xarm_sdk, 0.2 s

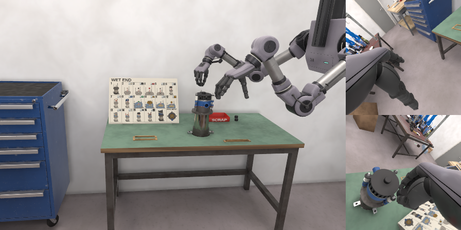R 588 -409 324, 0 0 -100, 71 71 0, 17, tips 14 31 124, 22 62 125, 5 64 125, -12 42 56, -28 39 51. L 590 285 412, 0 0 -100, -100 0 0, 96, tips 15 12 123, 26 -105 124, 5 -106 125, -16 -106 122, -40 -102 103. Base. Camera 900 1314 653, -7 -95 -30, -100 6 4
right.set_servo_cartesian([588.3, -408.6, 323.8, 179.9, 0.2, 134.9])
right.set_gripper_position(154)
right.move_thumb(14.4, 30.8, 123.9)
right.move_index(21.8, 62.0, 125.4)
right.move_middle(5.0, 64.2, 125.0)
right.move_ring(-11.7, 42.0, 56.4)
right.move_little(-27.6, 39.5, 51.5)
left.set_servo_cartesian([590.0, 285.0, 412.4, -180.0, 0.0, -90.0])
left.set_gripper_position(850)
left.move_thumb(15.0, 12.0, 123.1)
left.move_index(25.9, -105.5, 124.4)
left.move_middle(5.0, -106.2, 125.3)
left.move_ring(-16.1, -106.3, 121.7)
left.move_little(-39.7, -102.0, 103.2)
base.move(0.0, 0.0, 0.0)

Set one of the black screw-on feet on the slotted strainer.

right.set_servo_cartesian([588.0, -408.7, 323.7, 180.0, 0.2, 134.9])
right.set_gripper_position(25)
right.move_thumb(19.3, 56.8, 113.9)
right.move_index(20.9, 48.3, 120.5)
right.move_middle(5.0, 50.7, 119.4)
right.move_ring(-11.6, 42.5, 55.9)
right.move_little(-27.5, 40.0, 50.9)
left.set_servo_cartesian([589.8, 285.1, 412.4, -180.0, 0.0, -90.0])
left.move_index(25.9, -105.4, 124.4)
